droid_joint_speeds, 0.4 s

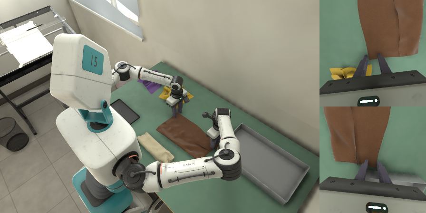R joints 104 41 -120 87 -78 71 -48, 517 -262 14, 0 0 -100, 100 -3 0, 35. L joints 91 11 -100 71 94 -81 -30, 524 35 14, 0 0 -100, -100 -1 0, 37. Torso joints 273. Base. Camera -42 -532 1025, 40 52 -76, 74 -67 -7

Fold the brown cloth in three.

[0.01, 0.04, 0.00, 0.06, -0.02, -0.02, 0.02, 0.80, 0.00, 0.01, 0.00, 0.04, 0.00, 0.00, 0.03, 0.77, 0.000, 0.000, 0.000, 0.000]
